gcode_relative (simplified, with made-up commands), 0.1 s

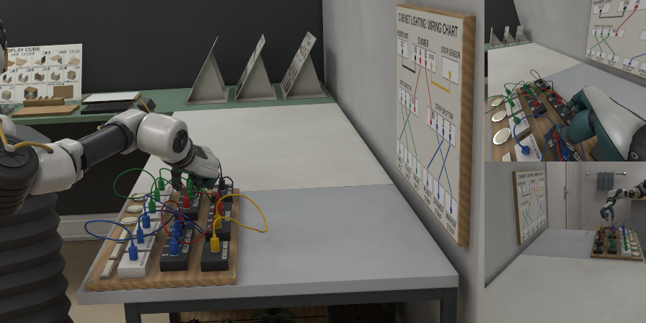R 384 -230 961, 0 62 -78, 100 7 5, 12, tips 15 28 124, 15 66 125, 6 43 74, -10 40 66, -22 39 60. Base. Camera -196 -1493 1363, 47 84 -25, 86 -50 -6

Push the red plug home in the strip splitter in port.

G91 G1 X13.2 Y1.8 Z18.2 A-1.4 B-2.8 C3.6 S12.0
